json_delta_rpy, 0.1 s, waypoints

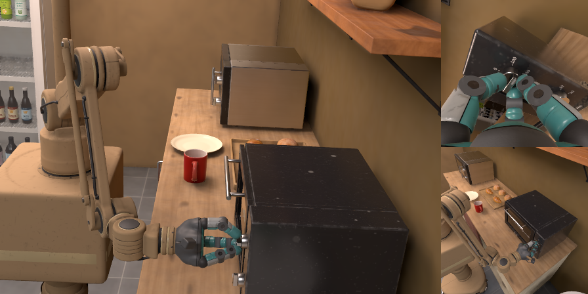R 490 -482 1085, 100 0 0, 0 1 -100, 13, tips 0 -23 119, 12 7 121, -12 7 121. Camera 410 -1513 1723, 4 93 -37, 100 -2 6

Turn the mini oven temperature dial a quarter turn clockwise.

{"arm": {"position": {"x": -1.6, "y": -0.3, "z": 0.6}, "rotation": {"roll": -0.3, "pitch": 0.1, "yaw": -0.1}, "grip": 0.40, "thumb": {"thumb_x": 0.0, "thumb_y": -18.8, "thumb_z": 2.0}, "index": {"index_x": 23.2, "index_y": 13.0, "index_z": -0.9}, "middle": {"middle_x": -23.2, "middle_y": 13.0, "middle_z": -0.9}}}
